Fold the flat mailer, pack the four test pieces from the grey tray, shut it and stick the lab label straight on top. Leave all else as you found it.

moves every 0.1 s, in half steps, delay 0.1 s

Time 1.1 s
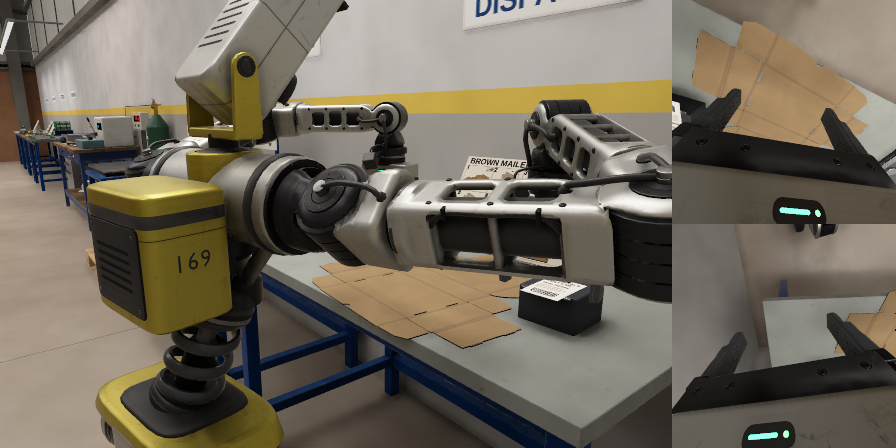C513 R569558406500600500428500570110e560520337 L525557498500600500428500570110e457503522

hold
B500500498
B500500493
B500500486
B500500478
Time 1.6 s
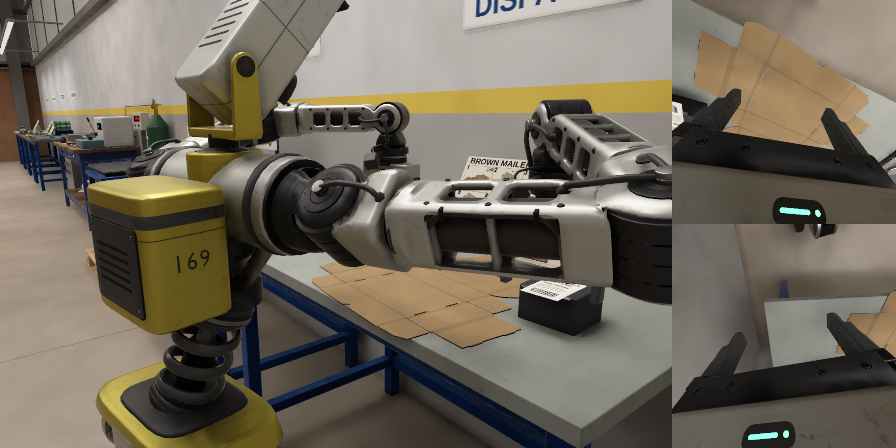C513 R569558405500600500429500571110e559520336 L526557497500600500429500571110e458503522

B500500470
R500500498 B500500464
L502500498 B500500458
B500500451
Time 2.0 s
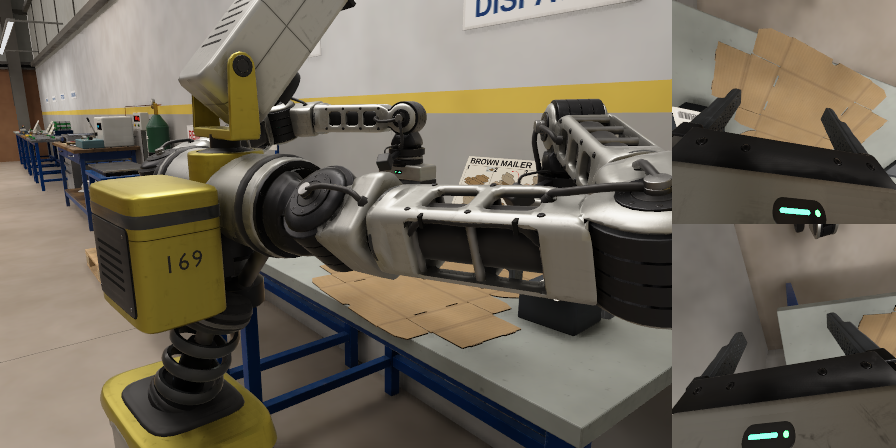C513 R567558393500600500437500577110e552521327 L534557489500600500436500577110e467503521

B500500445
B500500440
R500500498 B500500436
B500500431
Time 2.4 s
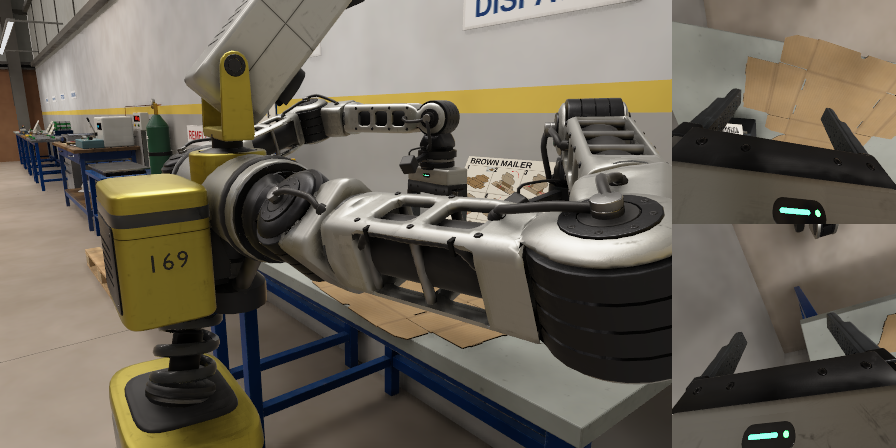C513 R563558377500600500449500586110e537521312 L544557476500600500449500586110e485503517

B500500427
B500500424
B500500422
B500500419
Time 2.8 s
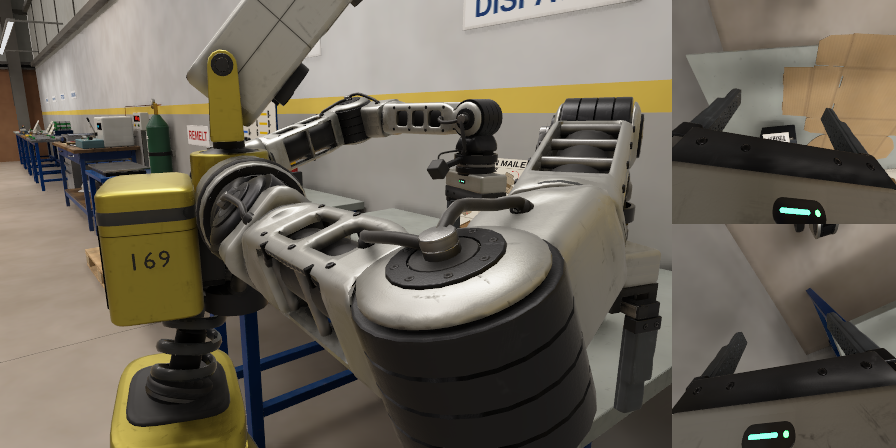C513 R551558350500600500472500596110e512521296 L557557451500600500472500596110e507503508

B500500418
L500500498 B500500417
B500500417
B500500418
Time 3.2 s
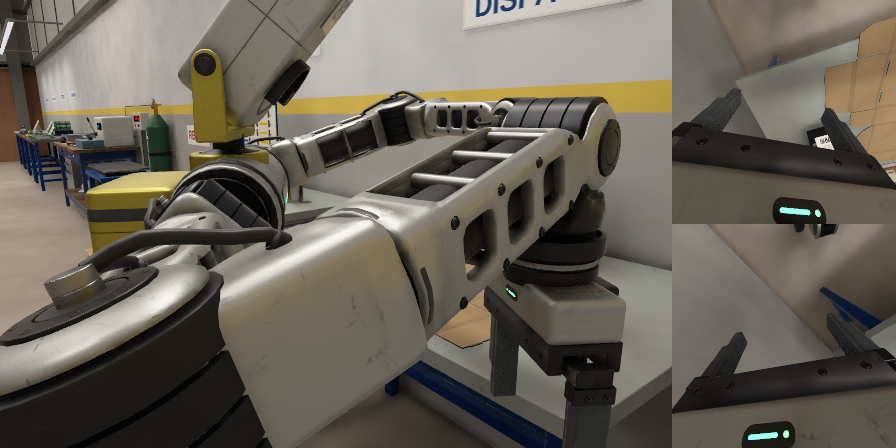C513 R532558327500600500497500600110e481521285 L563557424500600500497500600110e529503491

B500500419
B500500421
B500500423
B500500427
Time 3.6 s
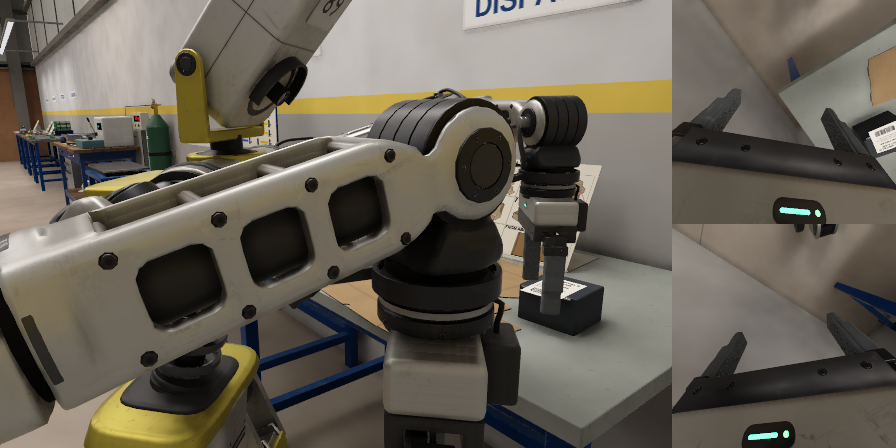C513 R512558312500600500518500598110e449521281 L563557399500600500518500598110e546503470

B500500430
B500500435
B500500439
B500500445
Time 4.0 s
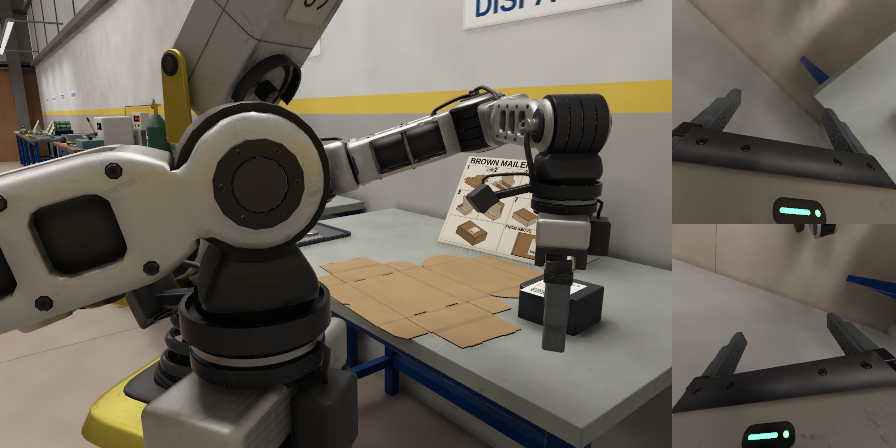C513 R486558301500600500541500591110e421521285 L557557374500600500541500591110e556503448

L502500502 B500500450
B500500456
R502500500 B500500463
B500500470
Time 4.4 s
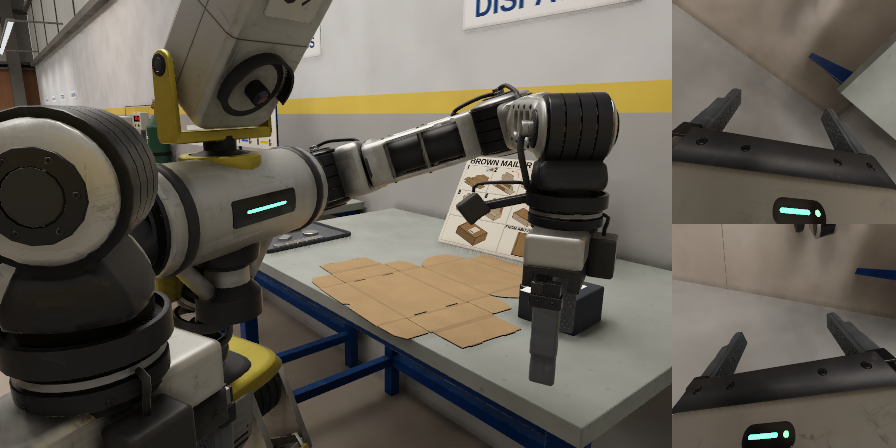C513 R470558297500600500554500584110e401521292 L550557359500600500554500584110e561503432

B500500477
L500500502 B500500484
R502500502 B500500491
B497500497
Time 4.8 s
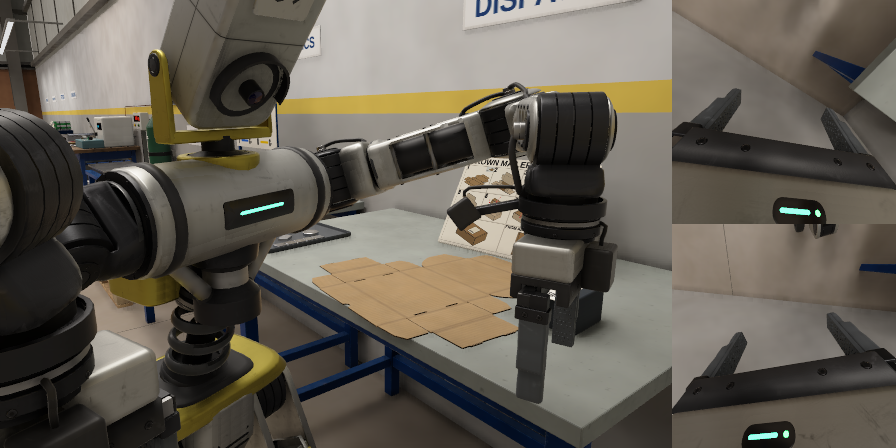C513 R463558296500600500559500581110e393521296 L547557353500600500559500581110e562503424

B488500500
B474500500
B460500500
B450500500
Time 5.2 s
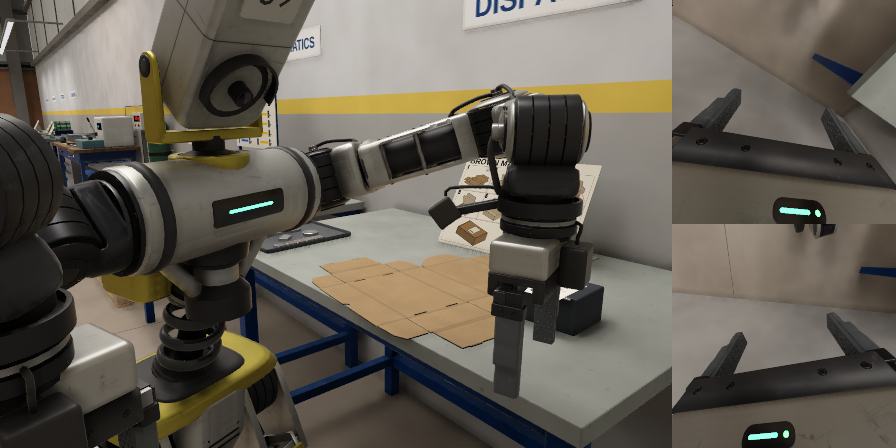C513 R457559301500600500559500580110e388520299 L541557357500600500559500581110e558503427

B443500499
B441500499
B442500499
B448500500
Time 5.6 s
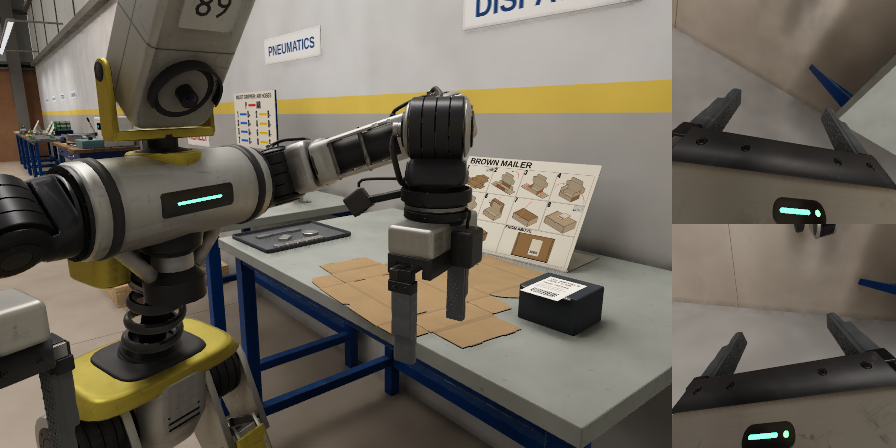C513 R436558316500600500560500580110e369520314 L520557372500600500559500580110e538503441

B457500500
B469500500
B483500499
B495500501
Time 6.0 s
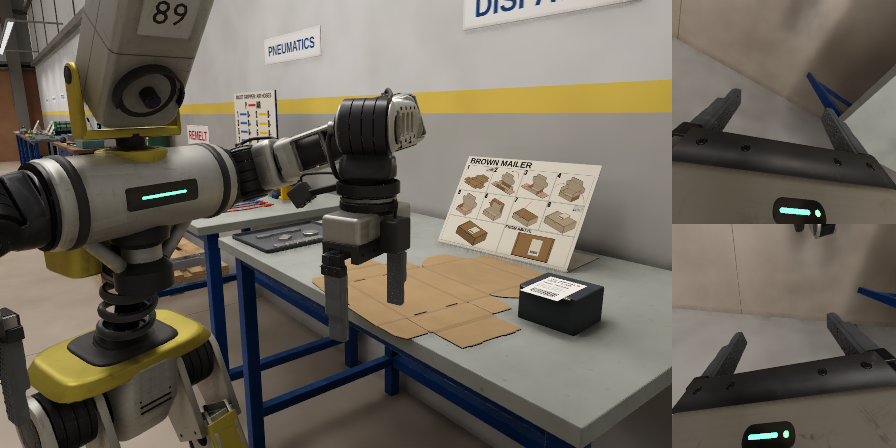C513 R423558326500600500560500580110e353521325 L507557382500600500560500580110e523503452

B501500507
B502500515
B500500522
L500500502 B499500530
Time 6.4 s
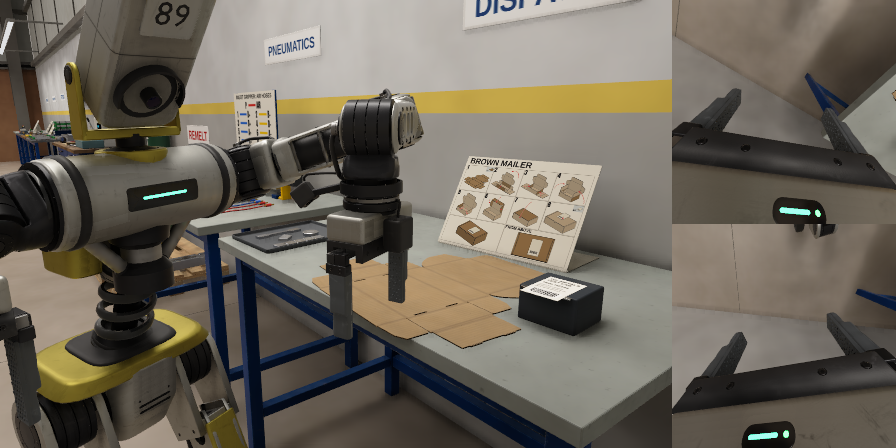C513 R426558326500600500557500582110e355521325 L508557385500600500557500582110e522503455

L500500502 B499500538
R502500500 B500500545
B500500552
B500500558
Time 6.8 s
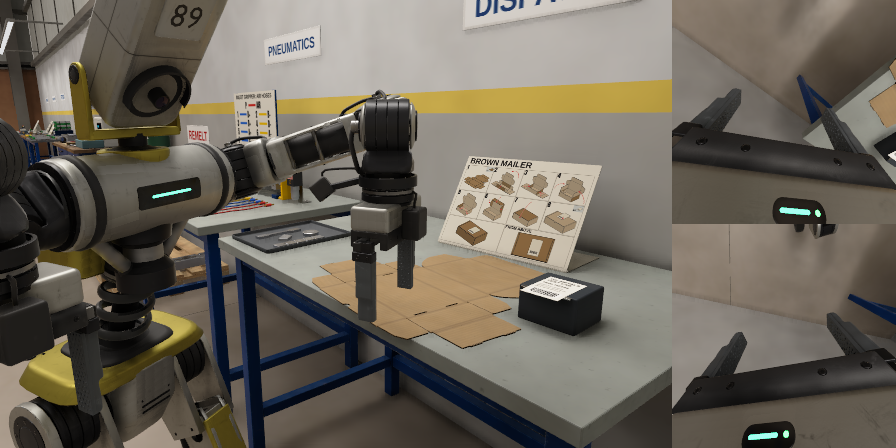C513 R440558329500600500547500588110e368520319 L515557397500600500547500588110e519503467

L500500502 B500500563
R502500502 B500500568
B500500572
B500500576
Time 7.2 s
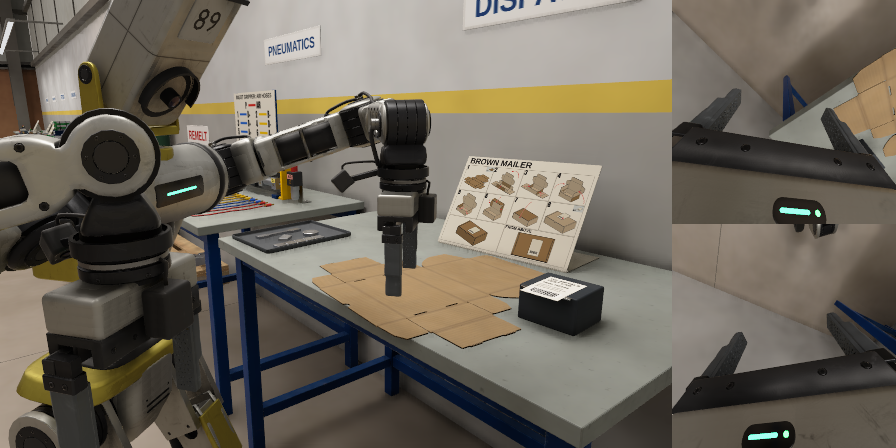C513 R462558337500600500528500596110e393520313 L522557419500600500528500596110e513503488

B500500579
B500500581
B500500581
B500500582
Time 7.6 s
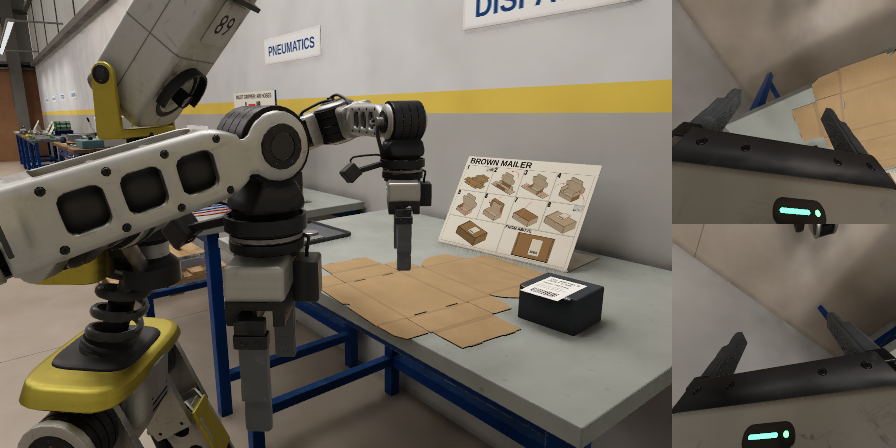C513 R486558352500600500504500600110e424520312 L524557446500600500504500600110e499504510

B500500582
B500500581
B500500578
B500500575
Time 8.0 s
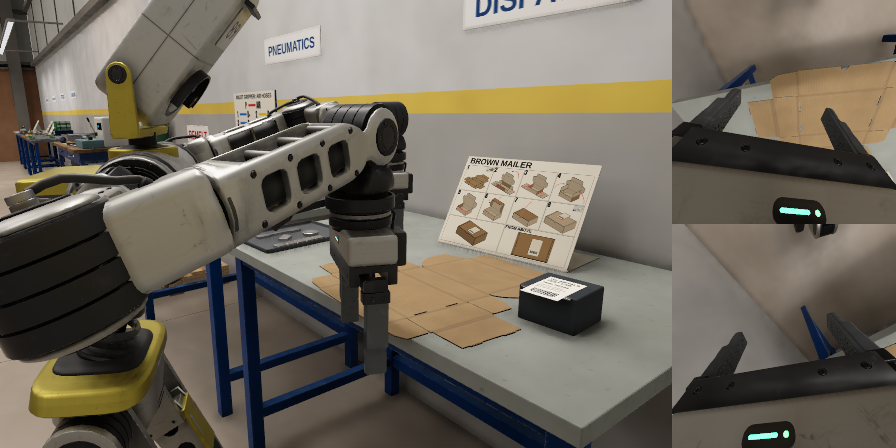C513 R506558373500600500479500598110e456520319 L520557473500600500479500598110e480504529

B500500572
B500500568
B500500563
B500500558
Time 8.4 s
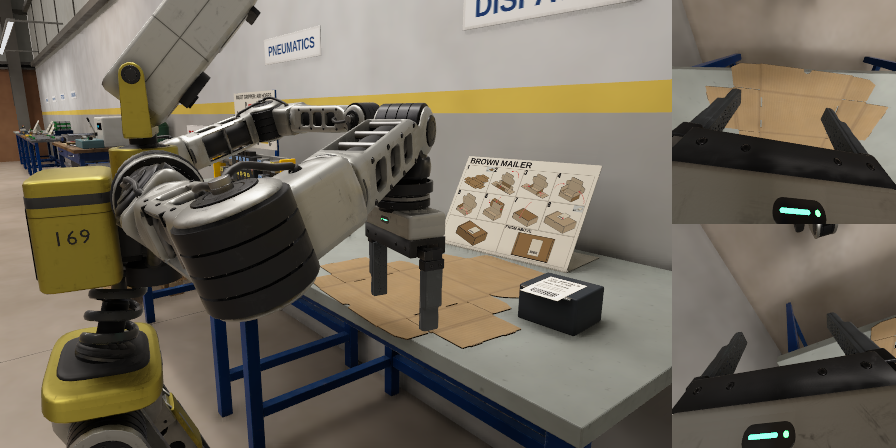C513 R518558392500600500461500592110e483520331 L512557493500600500461500592110e459504542

R500500498 B500500552
B500500545
B500500537
B500500530
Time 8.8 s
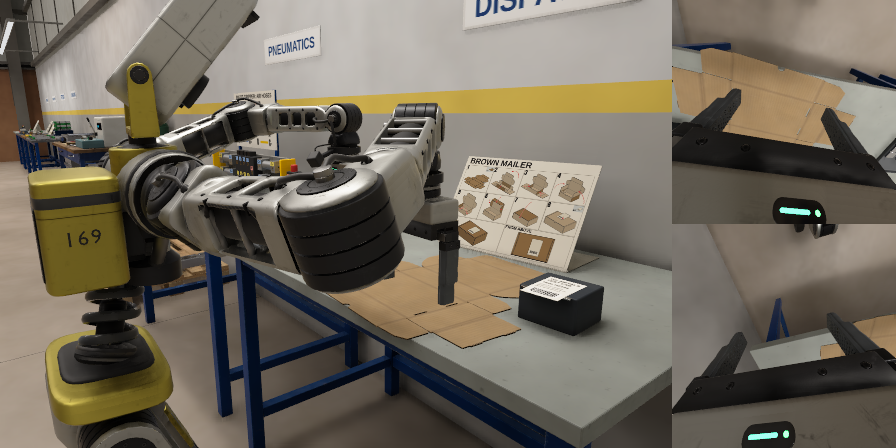C513 R525558411500600500445500584110e499520344 L501557510500600500445500584110e442504548

R500500498 L502500498 B500500523
B500500515
R500500498
hold
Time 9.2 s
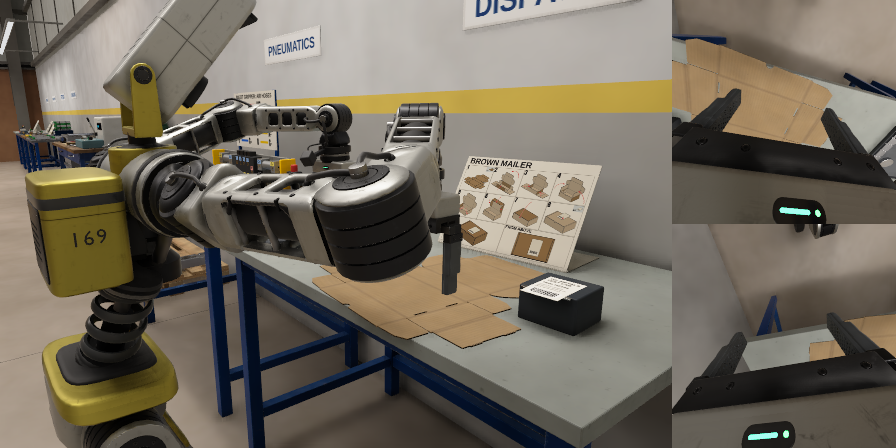C513 R526558418500600500440500580110e506520350 L497557515500600500440500580110e434504550

hold
hold
hold
R523508528505540491460 L515508530496460489460
R549514558507580483460 L533518559490418479460
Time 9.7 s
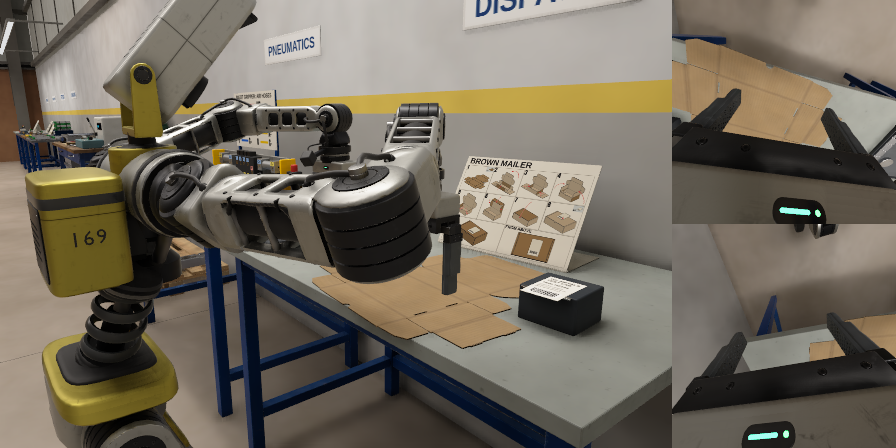C513 R526558417500600500441500580110e506521350 L497557515500600500441500580110e434504550

R557516569509594480460 L538524577488404476460
R557516569511596480460e536450553 L538522577488404476460
R556518567517596481460 L537518573484404476460
R557516571521594482470 L537520573482406477460
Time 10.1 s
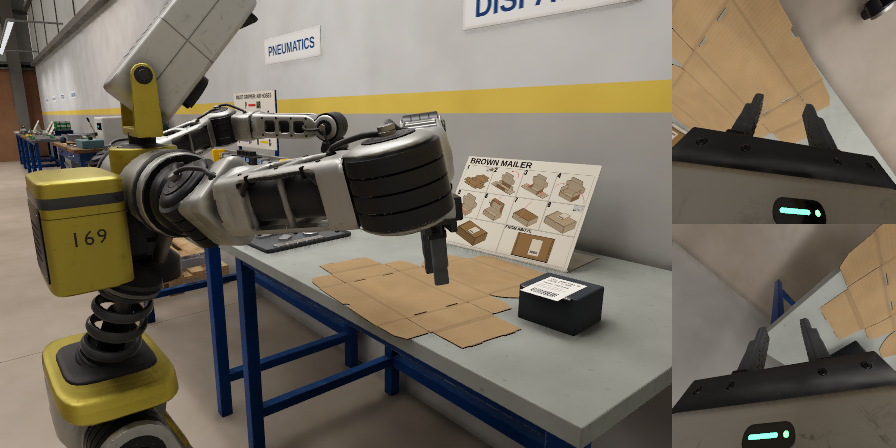C513 R537562431514599501502499600030e513511360 L505561529518598498405518526040e427507556

R557518573526594485500 L535520575480406477500e482510513
R560516575532592486500 L535518575478406477500
R559518573534592488500 L535518575476406478500
R557518573537592491500e524488567 L535520575474406476500
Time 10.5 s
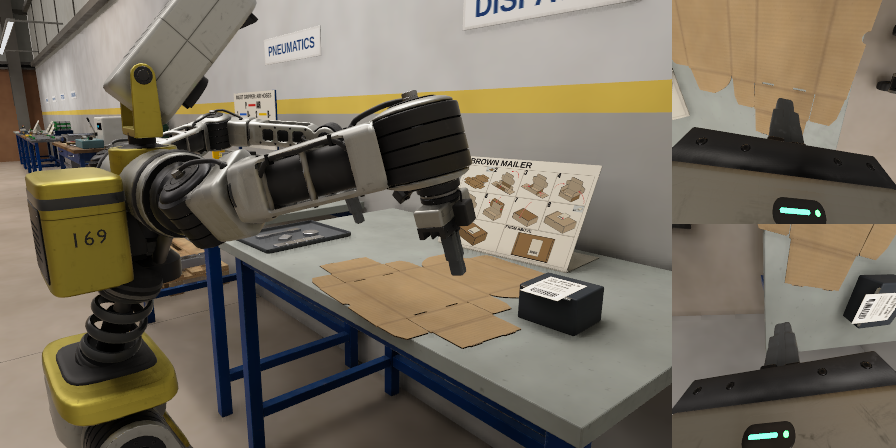C513 R550565447528596504565478573000e520505374 L513566546535594502417532455000e423510559

R558518575540590495500e522494565 L534520577474406476500
R558516575544588498500e519504564 L532520578472408477500
R556518575545588502500e517510564 L534520577471408475500
R556516574545588504500e516514566 L534520579471408473500
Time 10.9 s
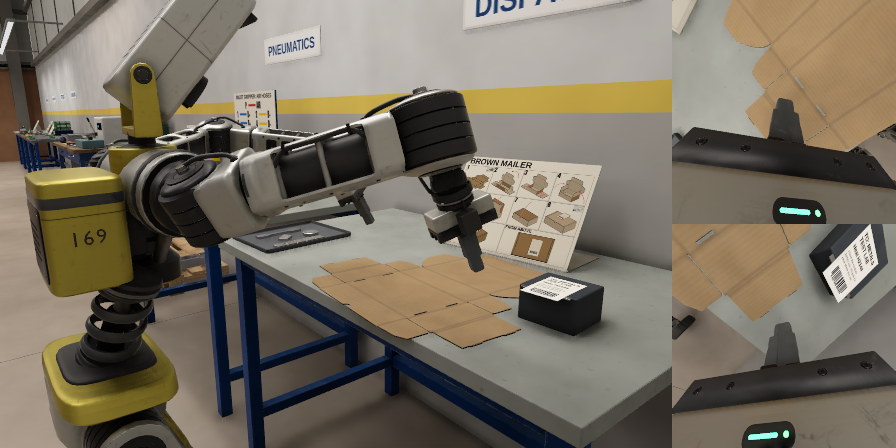C513 R562569463536593510593464508000e525505389 L520570562546588512473527407000e423514560

R554518574544586510500e514518569 L535518581470410471500
R553518572545586514500 L531518574471416473500
R553518572546586516500 L518512546483446483500
R548516567544580517500 L507504515
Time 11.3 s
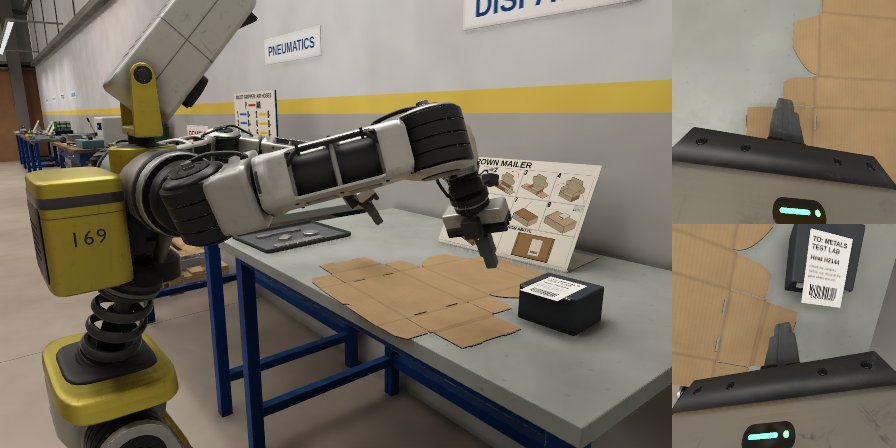C513 R574573479537591516577479440000e528508404 L527574580550582526541503409000e428519558

R530510542528550509500 L502498500500498500500
R511502514511518502500
R502498502 L500500498
R500500500500500500500
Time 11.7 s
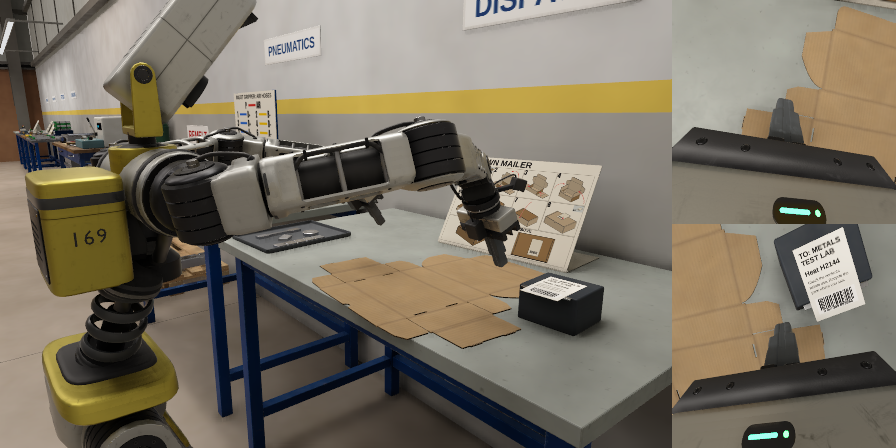C513 R581575488537591521549500413000e529513413 L528575582550582528549500413000e430520557

hold
R502506500 L500506502
R510538498 L503538508
R516572497 L508572513
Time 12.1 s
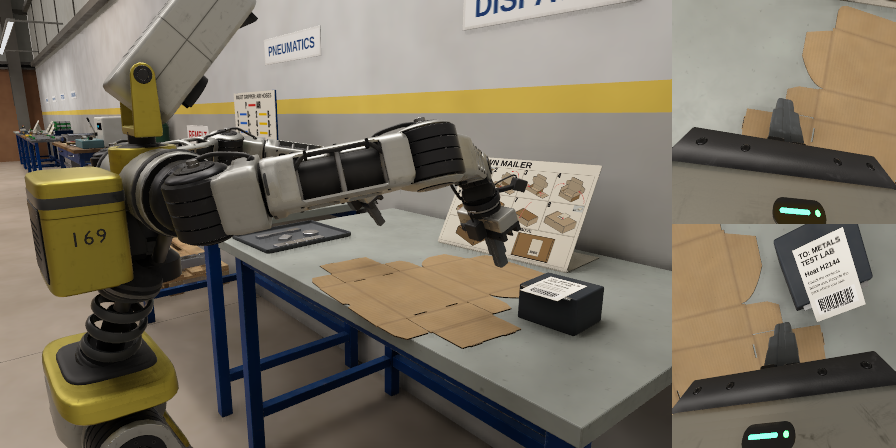C513 R581577488537591521549500413000e529513413 L528576582550582528549500413000e430520557

R520590499 L511588516
R518586499 L509586517
R514572498 L506572513
R508556499 L503556508
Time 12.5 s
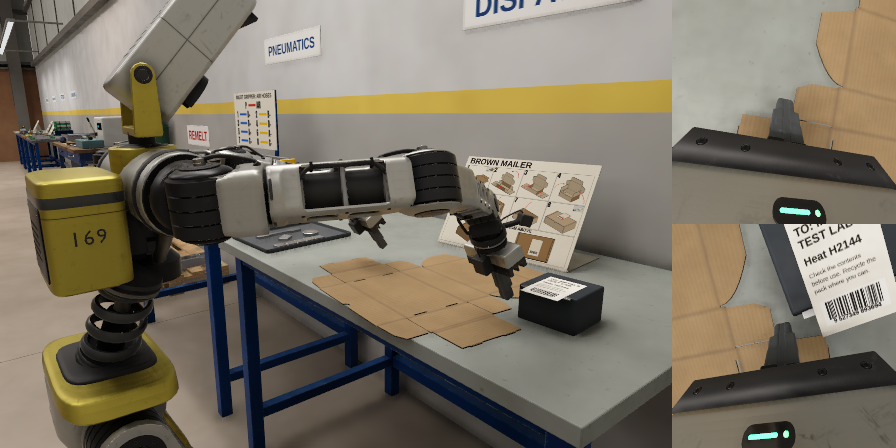C513 R585595488537591520549500413000e529523417 L530595586550582528549500413000e434530554

R502540500 L502540500
R496528501 L499528494
R480514501 L493514481
R466506502e502482489 L483504471
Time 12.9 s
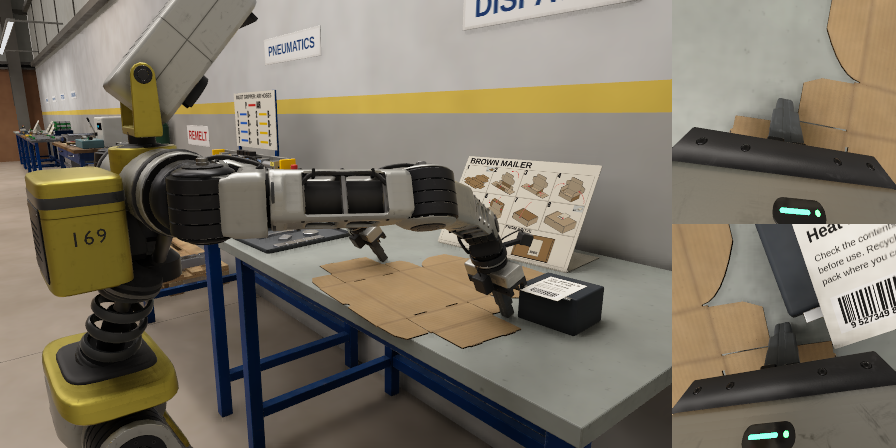C513 R585603488537591521549500413000e529528419 L530603585550582528549500413000e436536552

R465504498500496500500 L466504467498496502500
R466504492498492502500 L450504468495492507500
R461504485499490504500 L429504464493490509500
R451504478500488502500 L413504456493488509500e443462534
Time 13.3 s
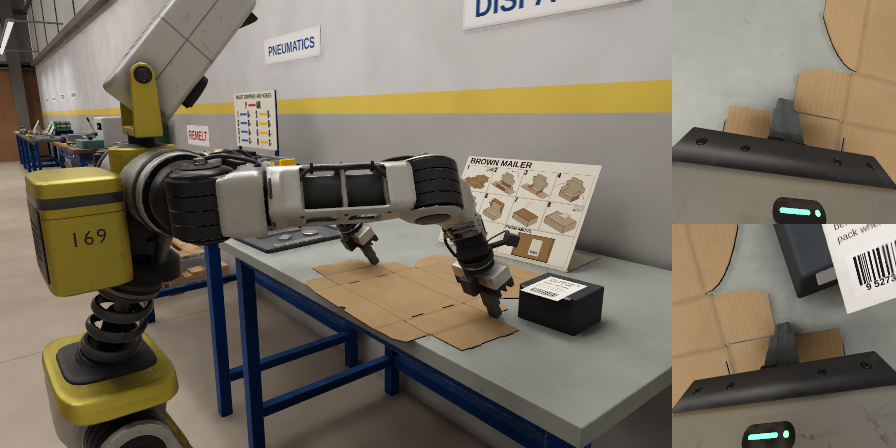C513 R579603487537590522551499414000e530525416 L524603579548583528551500414000e430532557

R444504471500488502500 L410504451492490512500e448470529
R441504466 L423504453492492512500e455480522
R445504463498498502500 L436504460492496512500
R449504464 L447504465494500511500
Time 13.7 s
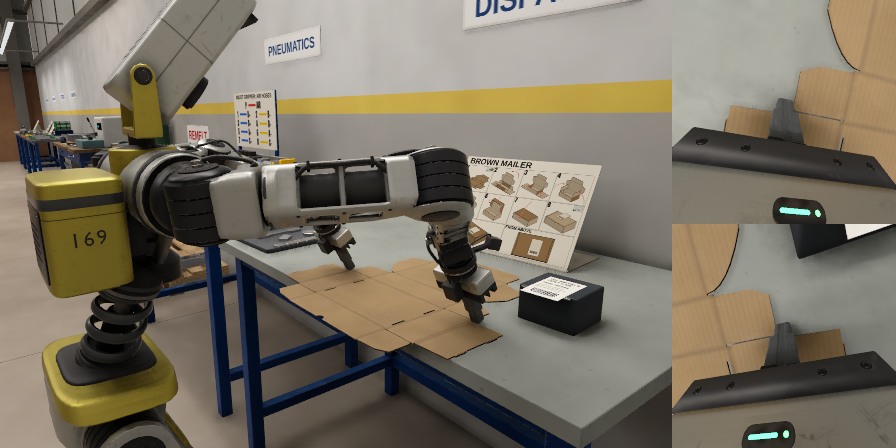C513 R568603482536590525557500418000e530521406 L506603569540587528558499418000e418526563

R460504470 L461504472495500509500
R472504479 L472504480
R486504488 L484504491498500502500
R493504493
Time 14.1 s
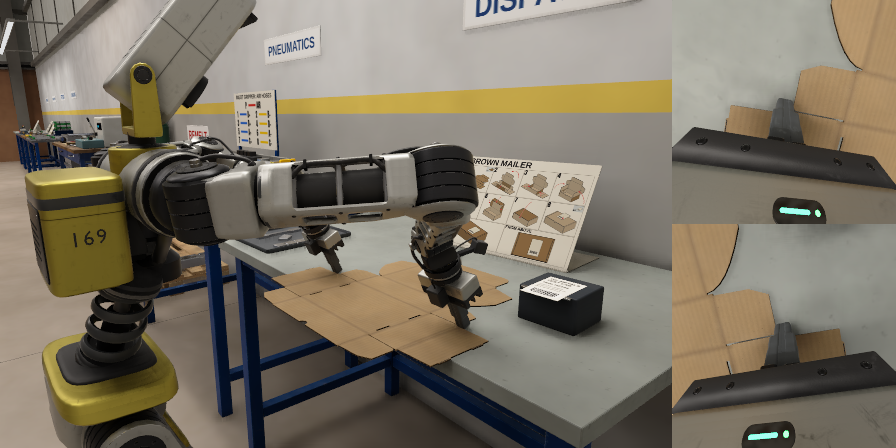C513 R560603476535590525558500418000e530520399 L497603563536590525558500418000e414525565

hold
L500504500498500502500
hold
hold
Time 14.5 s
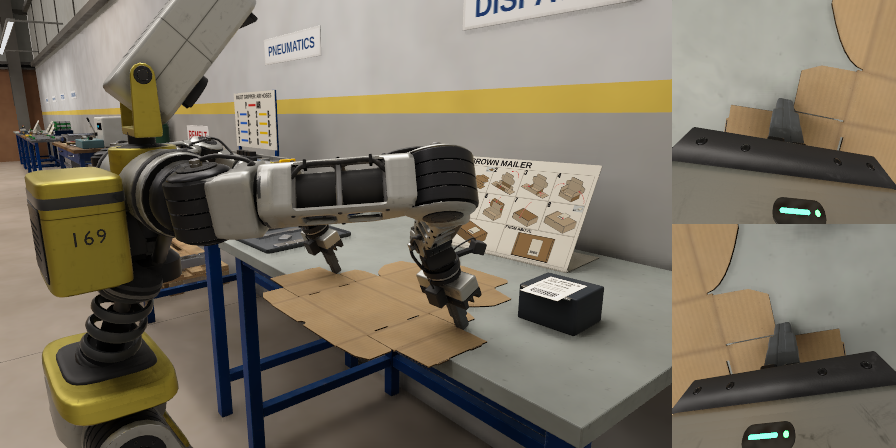C513 R559603475535590525558500418000e530520398 L497603563535590525558500418000e413525565

R491478497498500502500 L503478491499500504510
R477456498496500503500 L508456476495500507539
R438460503497500505500e497474494 L522462437488500514500
R393486503495500507500e498476511 L527486398482500525540
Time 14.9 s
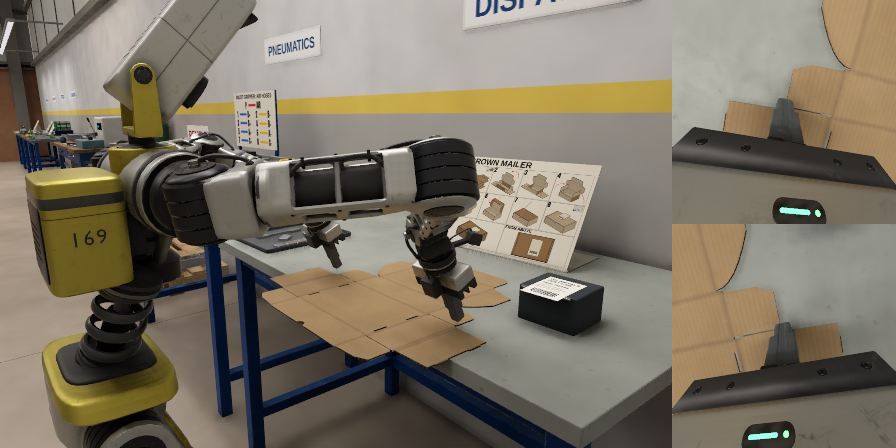C513 R555597475534591524558500418000e529518397 L498598559531592522558500419000e414522565

R375498504493500509500 L531498377479500530540
R370498502493500509500 L529500375479500530540
R368498503493500509500 L528502383480500528540e585508440
R368500503493500509500 L526508394484500523540e575514440
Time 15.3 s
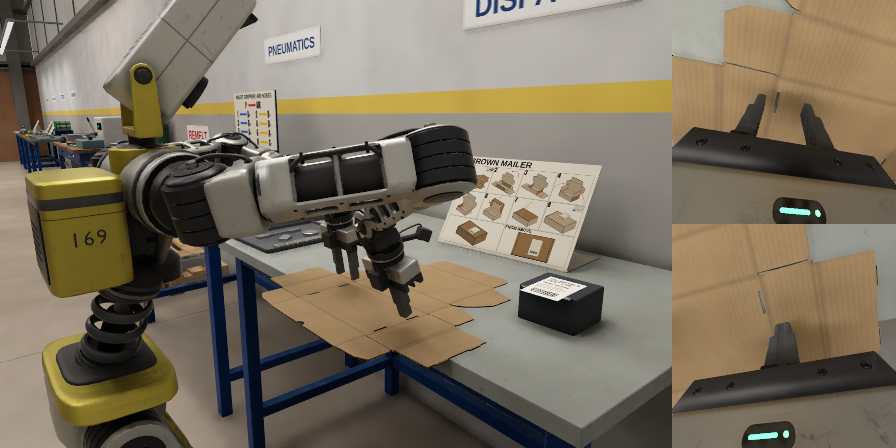C513 R527596475528594520558500418000e529514400 L504597533510599507558500419063e432522556

R369500505493500509500 L528522414490500514522e556520448
R369498505495500509500 L525534437
R368498503493500509500e489502587 L514536465
R374504500e484506594 L506528489
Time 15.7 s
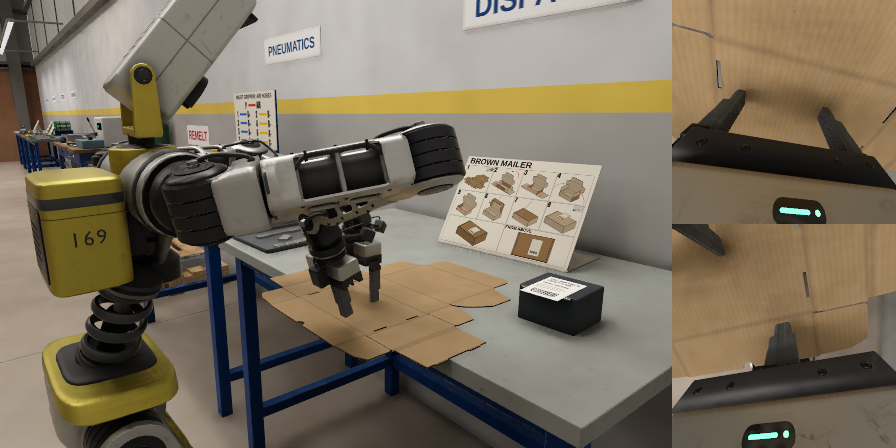C513 R498596476522596516558500418000e529514414 L510602515501600501558500418100e445526544

R402532495505500493500 L500516502
R438560493515500479500
R480566501523500468500
R506556511528500463500
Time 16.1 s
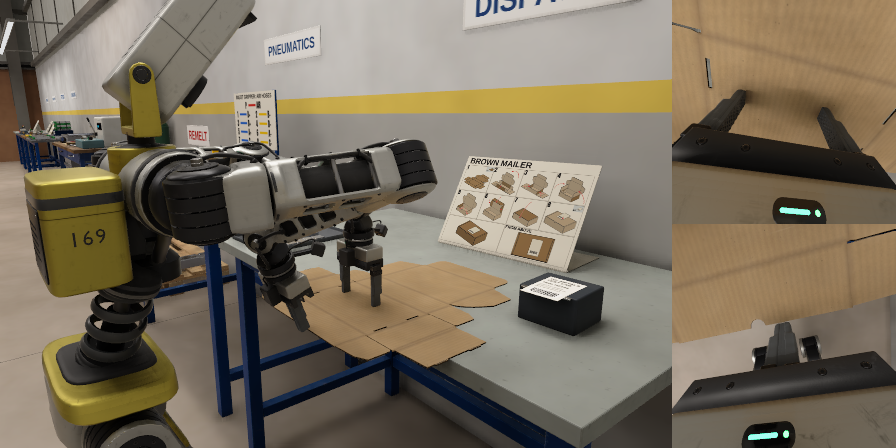C513 R480604474531593521558499419000e524521435 L510603515501600501558500419099e446527543

R514528512523500470500e472540548
R514498510515500481500
R516474511
R516460511498500500500
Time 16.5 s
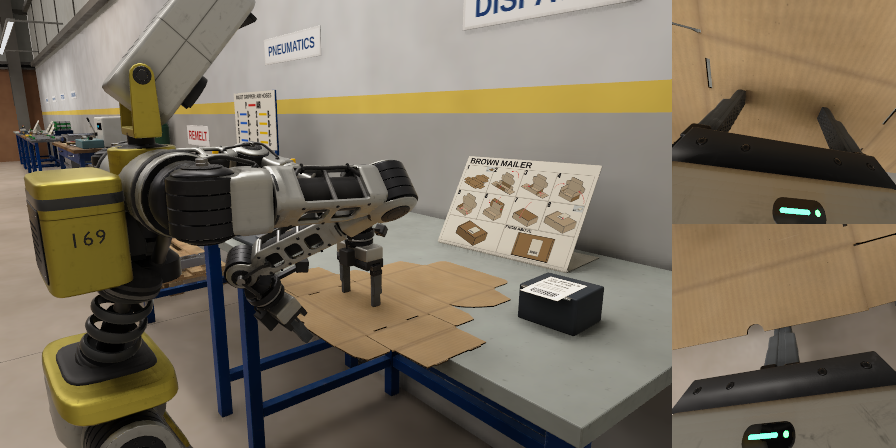C513 R482608477548581534558500418000e518530446 L510603515501600501558500419099e446528543

R521452517497500505500
R526452520e515444471
R532454523
R537456526500500500500
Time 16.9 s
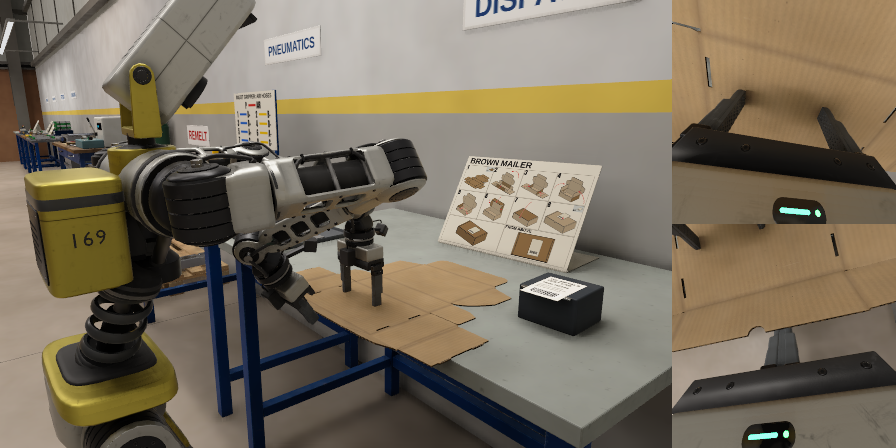C513 R486599479546582533558500419000e521521441 L511603515502600502558500419099e446528543

R542462531502500498500
R544470533505500493500
R549480536507500491500
R551490538510500488500e503490491
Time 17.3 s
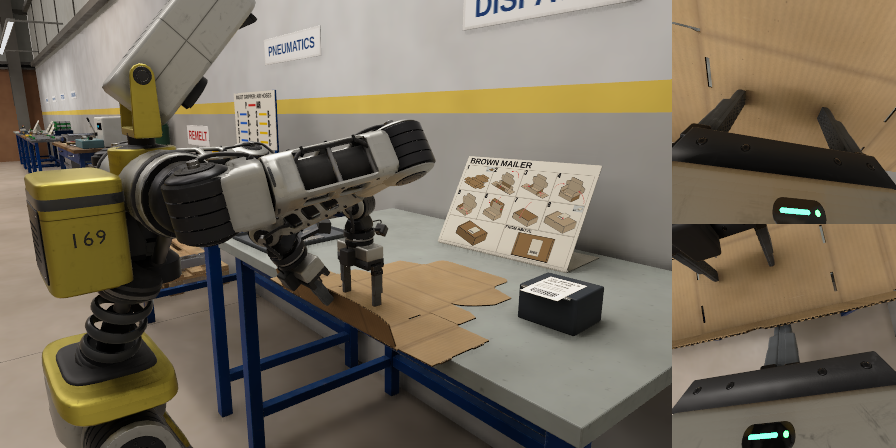C513 R493592484548581534558500419000e523514435 L511603515502600502558500419099e446528543

R553504535511500484500e502500500
R546508529508500488500e500504500
R519484493488502514500
R494450452470502540500
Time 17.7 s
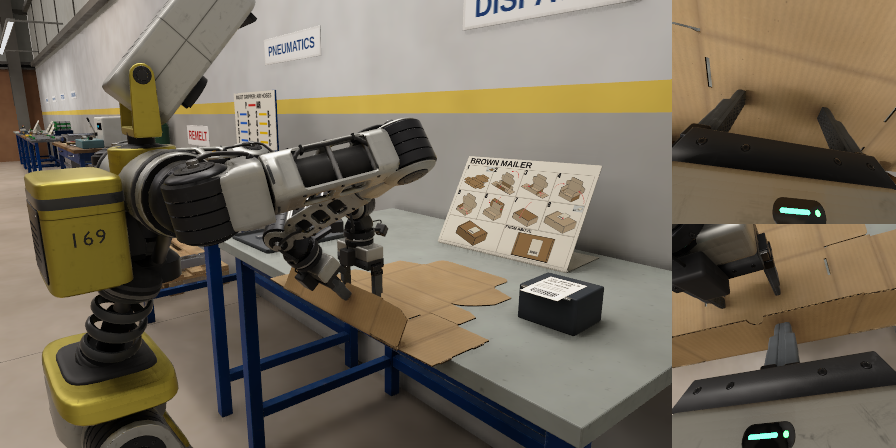C513 R502592491554574539558500419000e523513435 L511603515502600502558500419099e446527543

R489444423468500548500
R496460409471498544500
R512484392476498535500e507490367
R526502380480500528500e498508352
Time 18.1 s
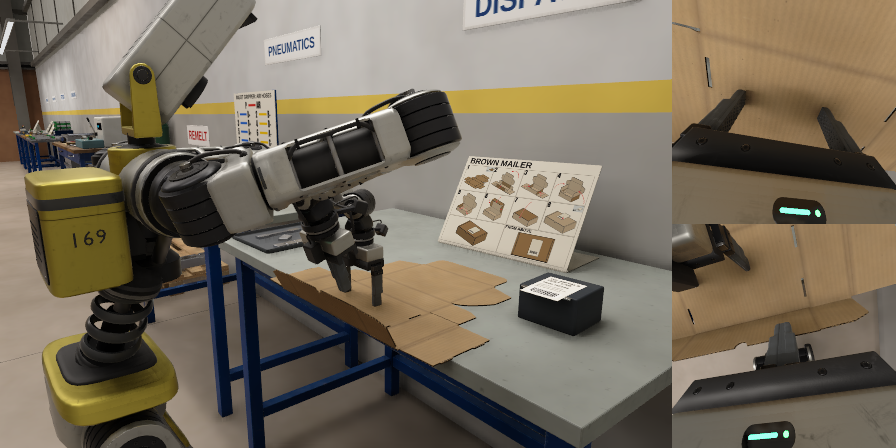C513 R502582473526595518558499419000e527504413 L511603515502600502558500419099e446527543

R533510374484500525500e485526344
R532514383486500523500
R520530429491500516500
R511546480
